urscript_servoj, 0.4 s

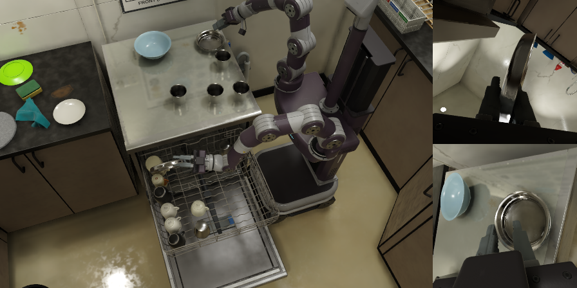R joints 69 -8 16 120 68 30 -48, 300 -519 966, 63 -37 -68, -77 -36 -53, 25. L joints -10 43 42 72 -7 -76 25, 674 60 843, 95 -27 16, 31 87 -37, 18. Torso joints 525. Base. Camera 753 857 2241, -16 -50 -85, -95 31 0
servoj([1.1980, -0.1462, 0.2786, 2.1021, 1.1895, 0.5161, -0.8356]) # right
rq_move(186) # right
servoj([-0.1664, 0.7490, 0.7298, 1.2611, -0.1176, -1.3300, 0.4311]) # left
rq_move(207) # left
set_torso([0.525])
set_base([0.000, 0.000, 0.0000])

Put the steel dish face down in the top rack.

servoj([1.3946, 0.0572, 0.2029, 1.9675, 0.8181, 0.7783, -0.7047]) # right
servoj([-0.1988, 0.7089, 0.7937, 1.3381, 0.1256, -1.3928, 0.6169]) # left
rq_move(255) # left
set_base([0.000, 0.000, -0.0001])
